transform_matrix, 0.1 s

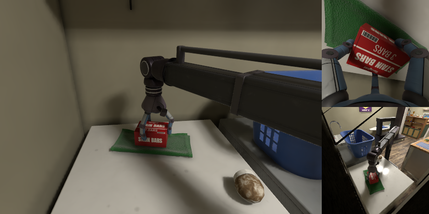R 463 -736 913, 0 0 -100, 97 -25 0, 99, tips 0 -58 147, 51 28 147, -50 27 147. Camera 518 -137 1270, -12 -91 -39, -99 13 1
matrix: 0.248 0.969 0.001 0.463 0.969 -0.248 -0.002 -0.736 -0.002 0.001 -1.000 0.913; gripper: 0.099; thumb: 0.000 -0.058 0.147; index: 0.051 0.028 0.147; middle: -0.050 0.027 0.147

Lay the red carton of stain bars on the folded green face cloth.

matrix: 0.249 0.969 0.001 0.463 0.969 -0.249 -0.002 -0.736 -0.002 0.002 -1.000 0.905; gripper: 0.085; thumb: 0.000 -0.049 0.147; index: 0.038 0.020 0.147; middle: -0.038 0.020 0.147
